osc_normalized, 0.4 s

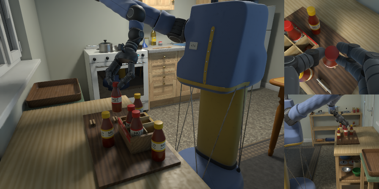R 695 -65 199, 63 24 -74, 36 -93 1, 20, tips 0 -23 176, 15 19 177, -15 19 178. Base. Camera 1108 639 443, -58 -74 -35, -78 63 -3

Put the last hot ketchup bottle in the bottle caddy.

[0.086, 0.505, 0.238, 0.000, -0.005, 0.139, 0.94, 0.000, 0.000, 0.000, 0.000, 0.000, 0.000, 0.000, 0.000, 0.000, 0.000, 0.000, -0.001]
